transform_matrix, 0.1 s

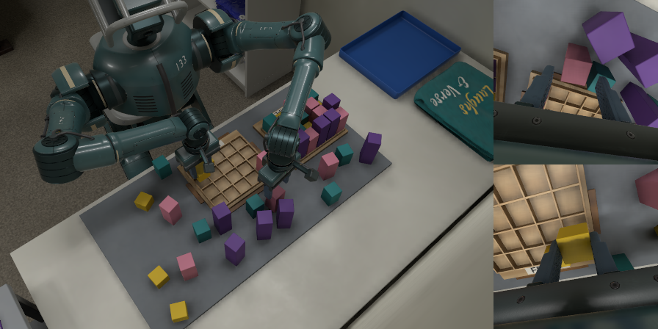R 333 -14 97, 0 0 -100, 11 -99 0, 37. L 499 127 121, 0 0 -100, 25 -97 0, 57. Base. Camera 900 -227 1075, -45 29 -85, 53 85 1
right matrix: 0.994 0.111 0.002 0.333 0.111 -0.994 -0.004 -0.014 0.002 0.004 -1.000 0.097; gripper: 0.037
left matrix: 0.968 0.249 -0.005 0.499 0.249 -0.968 -0.001 0.127 -0.005 0.000 -1.000 0.121; gripper: 0.057
base: 0.000 0.000 0.000

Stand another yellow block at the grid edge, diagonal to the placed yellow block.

right matrix: 0.994 0.113 0.002 0.333 0.113 -0.994 -0.003 -0.014 0.002 0.003 -1.000 0.080; gripper: 0.027
left matrix: 0.971 0.239 -0.006 0.499 0.239 -0.971 -0.001 0.128 -0.006 -0.001 -1.000 0.113
